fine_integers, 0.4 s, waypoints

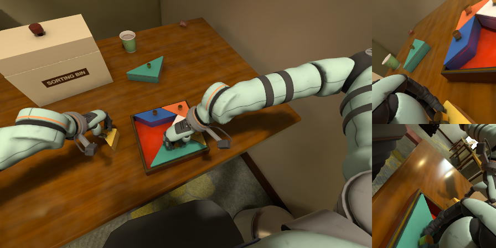R 357 -73 66, 1 2 -100, 13 99 2, 9, tips 13 26 105, 18 49 106, 3 46 105. L 459 123 58, 0 0 -100, -87 50 0, 11, tips 13 -25 105, 17 -49 105, 3 -48 105. Base. Head -16 49. Camera 170 -22 525, 47 -19 -86, -28 -96 6
35661,-7305,6635,1994,31297,316,872,1278,2613,10482,1824,4868,10555,335,4622,10546,45947,12269,5829,-15706,27203,-14,1093,1291,-2530,10462,1747,-4919,10527,339,-4846,10522,0,0,0,-2861,8474

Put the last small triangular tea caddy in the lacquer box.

35629,-7331,6767,1990,31298,311,1021,1271,2491,10476,1801,4983,10543,328,4730,10536,45858,11527,6520,-14506,27880,-1,0,1294,-3145,10296,1758,-4688,10425,348,-4622,10430,3,2,2,-2834,8446
